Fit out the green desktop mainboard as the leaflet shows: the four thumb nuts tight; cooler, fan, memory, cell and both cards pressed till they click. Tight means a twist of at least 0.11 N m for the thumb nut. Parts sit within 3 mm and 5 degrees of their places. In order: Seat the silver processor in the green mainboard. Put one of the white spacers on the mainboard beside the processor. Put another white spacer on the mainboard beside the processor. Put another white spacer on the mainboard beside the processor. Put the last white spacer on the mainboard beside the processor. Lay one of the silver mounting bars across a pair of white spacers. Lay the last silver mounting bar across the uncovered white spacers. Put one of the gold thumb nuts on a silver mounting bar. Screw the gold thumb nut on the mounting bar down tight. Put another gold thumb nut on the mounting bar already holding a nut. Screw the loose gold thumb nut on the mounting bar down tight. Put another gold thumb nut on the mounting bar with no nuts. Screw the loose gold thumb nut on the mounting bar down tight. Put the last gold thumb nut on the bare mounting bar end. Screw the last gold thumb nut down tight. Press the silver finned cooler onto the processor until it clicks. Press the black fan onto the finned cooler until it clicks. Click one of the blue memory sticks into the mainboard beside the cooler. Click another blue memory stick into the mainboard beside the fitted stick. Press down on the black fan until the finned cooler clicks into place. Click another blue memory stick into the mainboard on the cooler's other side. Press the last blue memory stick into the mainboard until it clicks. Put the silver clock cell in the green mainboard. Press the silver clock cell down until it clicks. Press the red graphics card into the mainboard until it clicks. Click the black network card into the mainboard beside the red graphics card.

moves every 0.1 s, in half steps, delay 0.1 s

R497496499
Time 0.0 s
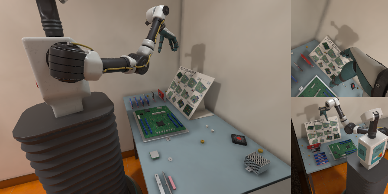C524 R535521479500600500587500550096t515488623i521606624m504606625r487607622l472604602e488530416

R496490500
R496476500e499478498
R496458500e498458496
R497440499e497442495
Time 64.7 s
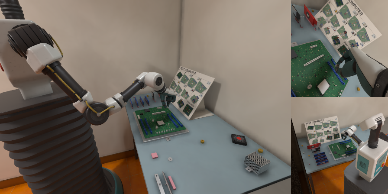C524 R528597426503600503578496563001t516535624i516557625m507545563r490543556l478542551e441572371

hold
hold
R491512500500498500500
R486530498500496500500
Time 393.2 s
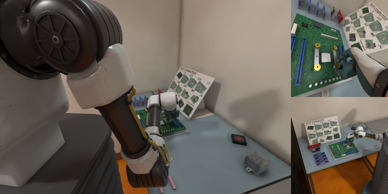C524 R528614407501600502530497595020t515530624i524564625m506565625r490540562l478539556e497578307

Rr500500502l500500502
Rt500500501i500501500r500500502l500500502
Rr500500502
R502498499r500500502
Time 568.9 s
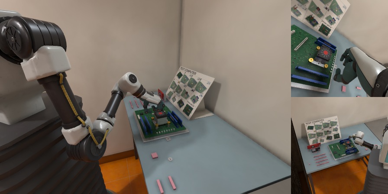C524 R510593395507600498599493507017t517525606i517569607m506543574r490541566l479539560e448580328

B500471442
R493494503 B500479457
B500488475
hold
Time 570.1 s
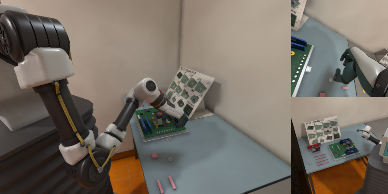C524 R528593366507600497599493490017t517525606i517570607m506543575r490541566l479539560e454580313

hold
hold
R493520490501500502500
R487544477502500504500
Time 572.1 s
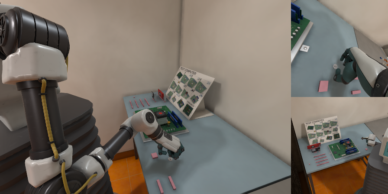C524 R521621354500600500599500490017t517525606i517570607m506543575r490541566l479539560e445575293

R498536501
R498526501
R498514501
hold
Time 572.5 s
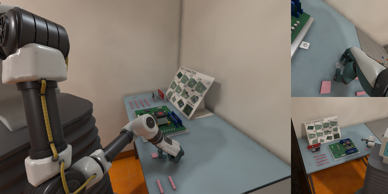C524 R521627353500600500599500490017t517525606i517570607m506543575r490541566l479539560e444576294

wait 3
R499498503
R499500503
hold
R499502503
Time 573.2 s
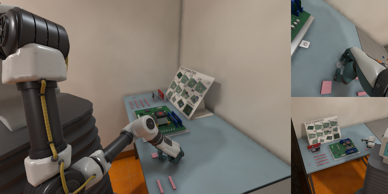C524 R521628353500600500599500490017t517525606i517570607m506543575r490541566l479539560e444576294

hold
R499502503t500505500i500496500
hold
Ri500496500
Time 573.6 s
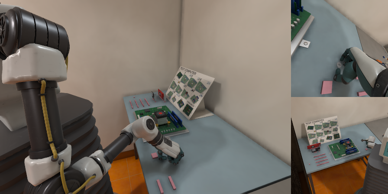C524 R521629353500600500599500490016t517525606i517569607m506543575r490541566l479539560e444576294

Ri500496500
Ri500496500
Rt501501500i501495500
Rt501503500i501495500
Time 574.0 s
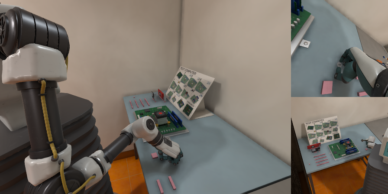C524 R521629353500600500599500490009t517530606i518564607m506543575r490541566l479539560e444576294

Rt500503500i500495500
Rt500499500i500499500
Rt500502498i500498498m500500498r500500499l500500499
Rt501503498i501497498m500500497r500500497l500500497
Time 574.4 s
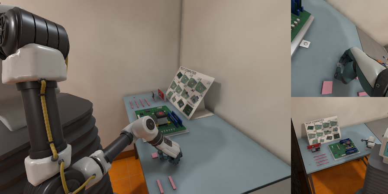C524 R521629353500600500599500490007t517530607i518560608m506543575r490541566l479539560e444576294

R499500503t501505498i501496498m500500497
Rt500504498m500500497r500500497l501500497
R499502503m500500497r499500497l501501498
Rm500500497l501501498
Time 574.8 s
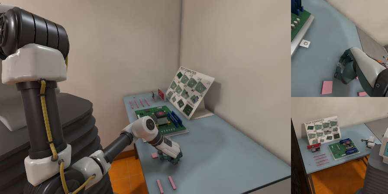C524 R521629353500600500599500490006t518531606i518561608m506543570r491541562l479540556e444576294

Rm500500497r500500497l500500498
hold
Rm500500497r500501498l500500498
hold
hold
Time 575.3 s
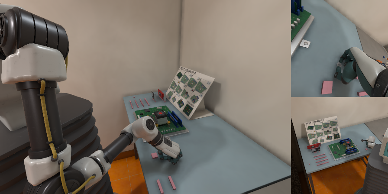C524 R521629353500600500599500490006t518531606i518561608m506543566r490541559l479540553e444576294

R499486503m500501499r500501499l500501499
R501474502
R501452502
R498436501
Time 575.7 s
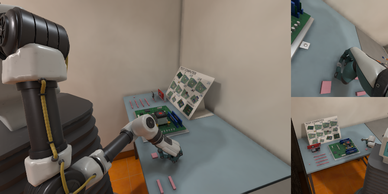C524 R521626353500600500599500489007t518531606i518561608m506544565r490542558l478541552e444576294

R499414503
R499402503
R499398503
R499402503
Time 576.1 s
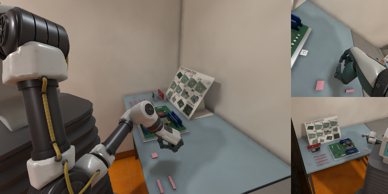C524 R521609353500600500599500490007t518531606i518561608m506544565r490542558l478541552e449574291

R502414504
R500430504
R499458503
hold
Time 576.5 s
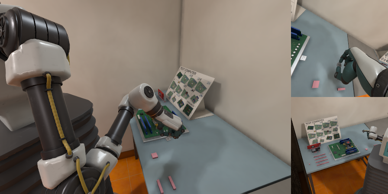C524 R521594353500600500599500490007t518531606i518561608m506544565r490542558l478541552e457572289

hold
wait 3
R500498504
hold
hold
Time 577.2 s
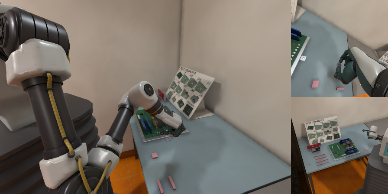C524 R521593353500600500599500490007t518531606i518561608m506544565r490542558l478541552e459572289

hold
B502502504
B510507514
R498498505 B520515530
B530522545
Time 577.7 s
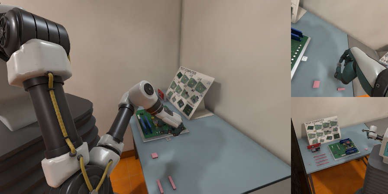C524 R521593356500600501600500491007t518531606i518561608m506544565r490542558l478541552e460572292

B538529558
B545534566
B548537572
B547537572
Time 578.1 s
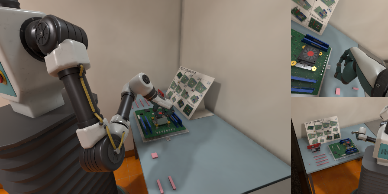C524 R517594393500600500600500506007t518531606i518561608m506544565r490542558l478541552e465573322

B543535568
B539531560
B531524547
B522516533
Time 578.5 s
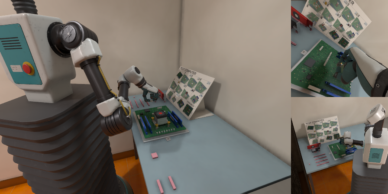C524 R503594438500600500597500525007t518531606i518561608m506544565r490542558l478541552e468572356

B510507516
hold
hold
hold
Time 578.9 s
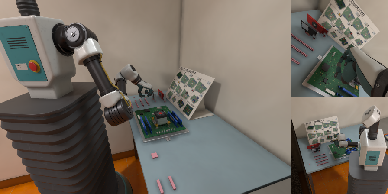C524 R497594451500600500595500531007t518531606i518561608m506544565r490542558l478541552e468571366

hold
hold
hold
Rt499503499
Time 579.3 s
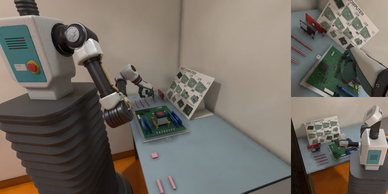C524 R498593450500600500595500531007t518531606i518561608m506544565r490542558l478541552e467572367

hold
hold
hold
R488516497500502500500
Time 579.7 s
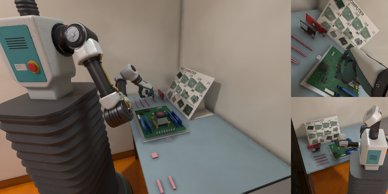C524 R498593450500600500595500531007t517531607i518561608m506544565r490542558l478541552e467572367

R478538491500504500500
R465562483500506500500
R460572481500506500500
R459576480500506500500
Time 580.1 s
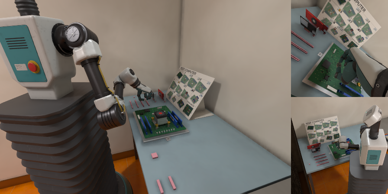C524 R495600449500600500596500529007t517531607i518561608m506544565r490542558l478541552e457575365

R465572482500506500500
R476558487500506500500
R486542493
R493524499
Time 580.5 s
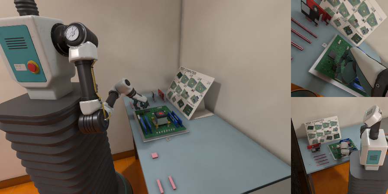C524 R488614445500600500597500525007t517531607i518561608m506544565r490542558l478541552e442576362

hold
hold
hold
hold
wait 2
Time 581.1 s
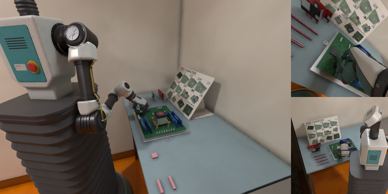C524 R487617445500600500597500524007t517531607i518561608m506544565r490542558l478541552e440576361

R499500503
R501504502
R501508502
R501508502
R499508503
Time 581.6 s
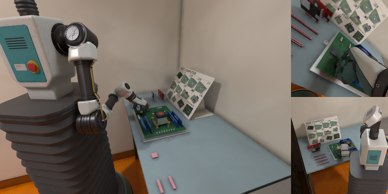C524 R488619445500600500597500524007t517531607i518561608m506544565r490542558l478541552e440576361

R499508503
R498510501
R498510501
R498506501t501504498
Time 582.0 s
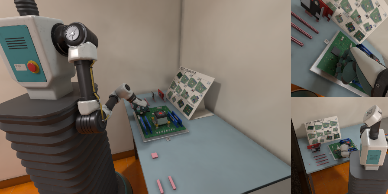C524 R488621445500600500597500525007t517531607i518561608m506544565r490542558l478541552e440576361

R498498501
hold
R499498503
hold
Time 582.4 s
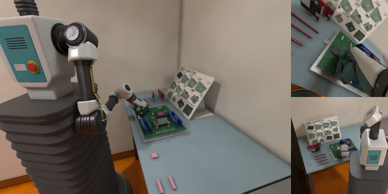C524 R488621444500600500597500525007t518531607i518561608m506544565r490542558l478541552e440576361

hold
hold
Rt500503498i500496498
Rt500501499i500499499
Rt500499500i500501500
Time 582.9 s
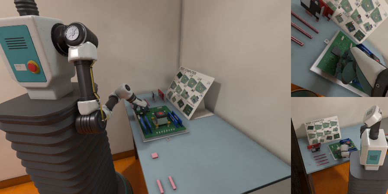C524 R488621445500600500597500524007t518531607i518561608m506544565r490542558l478541552e440576361

Rt500497500i500503500
Rt500494501i500505500
Rt499496500i499505500m500499504r500500502l500500502
Rm500500506r500500504l500500503
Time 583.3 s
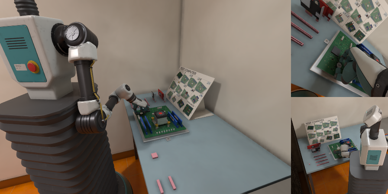C524 R488621445500600500597500524013t518527607i518565608m506544565r490542558l478541552e440576361

Rt500500499m500499507r500499503l500500503
Ri500501500m500500505r500500502l501497504
Rm500500503r500500502l501498503
R496496502m500500502r500500502l501499503
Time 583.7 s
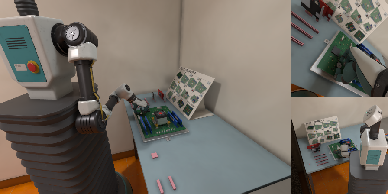C524 R488621445500600500597500524015t517526606i517567608m506543573r490542562l479539557e440576361

R496490502r500500502
R496482500r500500502
R496484500l500500501
Rr500499501
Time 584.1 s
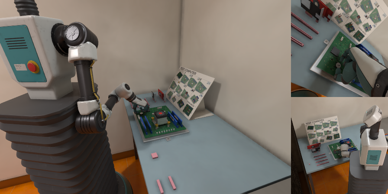C524 R487619444500600500597500524015t517526606i517568608m506543574r490542564l479539559e440576361

Rr500499501
Rt500505500i500495500r500499501
hold
Ri501495500
Rt500502500i501495500
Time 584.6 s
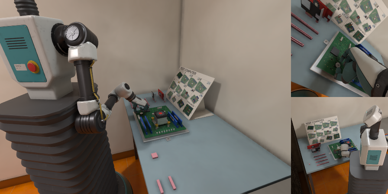C524 R487619444500600500597500524009t517529606i518564608m506543574r490540566l479539560e439576361

Ri501495500
Rt500502500i500495500
Rt500503500i500495500
Rt500504500i500495500
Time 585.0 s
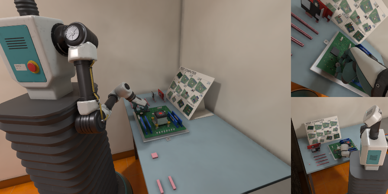C524 R487619444500600500597500524004t517532607i518558608m506543574r490540566l479539560e439576361

Rt500504500i501495500
Rt500503500i501495500
Rt500503500
Rt500503500
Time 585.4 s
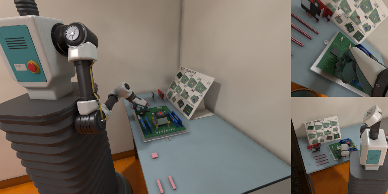C524 R487619444500600500597500524000t517536607i519552608m506543574r490540566l479539560e439576361

Rt500504499
Rt500505499i500500499
Rt500501499i500499499
Rt500502499i500497498m500500498r500500499l500500498
Rm500500497r500500497
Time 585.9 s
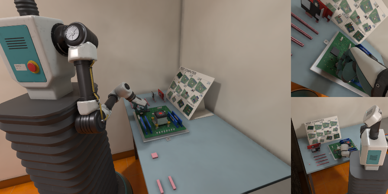C524 R487619444500600500597500524000t517539607i519552608m506543574r490540566l479539560e439576361

Rm500500497l500500497
R499500503t501502499m500500497r500500497
R499504503r499501498l500501498
R499506503m500500498
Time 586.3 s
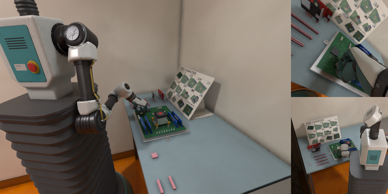C524 R487619444500600500597500524000t517539607i519551608m507543570r490540562l478539556e439576361

R498508501r500501499
R498508501
R498510501
R496510502t500503498
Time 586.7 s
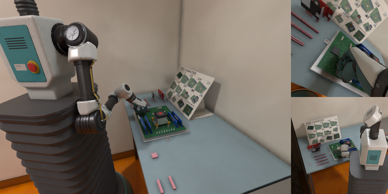C524 R487621444500600500597500525000t517539606i519551607m507543569r490541561l478540555e439576361

R496514502t501506497i501495497m500500499r500500499l501500499
R498518501t501508496i501493496m500500497r500501497l501501498
R498520501
R498520501m500500497r499501497l500501498
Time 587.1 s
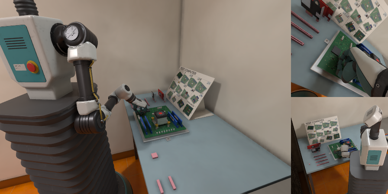C524 R487621444500600501597500524000t517540605i522549606m507544567r490542559l479541554e439576361

Rt501507498i498495499m500501498l500500498
Ri498496499m500501498r500501498l500501498
Rm500501498
Ri499495498
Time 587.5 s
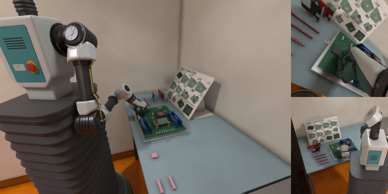C524 R487622445500600502597499525000t516540604i521549605m507544564r490543557l478542551e439576361

hold
R498510496
R498502496
R499496498
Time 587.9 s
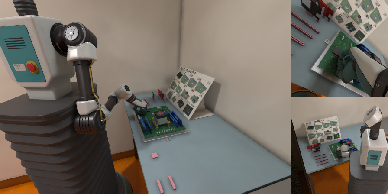C524 R487621445500600501597500525000t516540604i521549606m507545563r490543556l478542551e439576361

R499490498
R497478499
R496468502
R496458502
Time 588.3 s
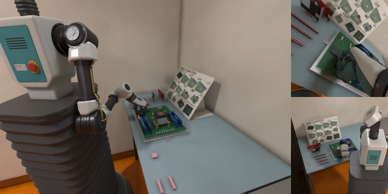C524 R487619444500600500597500524000t516541606i521549607m507545563r490543556l478542551e440576361

R497454504
R499466503
R499484503
Rt502505497i499495497m500501499r499501499l500500499
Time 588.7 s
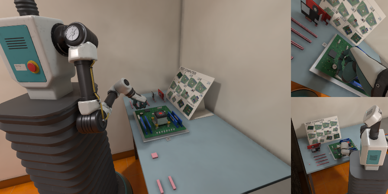C524 R487612444500600500597500524000t516541606i521549607m507545563r490543556l478542551e440576362

Rt501500500i498500500
Ri499500500m500500502r500499501l500499501
Rt501500500i500501501r500499501
Rt501495507i498510511m499497511r500499502
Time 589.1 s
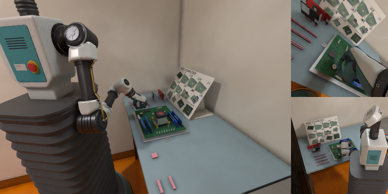C524 R487612444500600500597500525000t517539606i519551608m507545563r490543556l478542551e441576362

Rt501477517i499530519m498502533r500499502l501500501
Rt498460517i503544515m498531555r500499504l500500503
Rt497457509i504538505m500555548r500497505l500499504
Rt499471500i504522498m501551525r500499506l501498506
